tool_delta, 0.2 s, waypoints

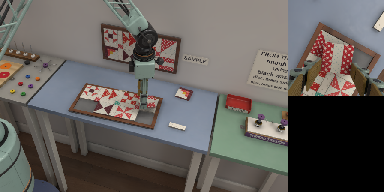R 23 893 979, 0 100 2, 11 2 -99, 75. Base. Camera 972, 2 67 74, 100 -3 0

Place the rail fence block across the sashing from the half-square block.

R493538504498500526495 B500500500
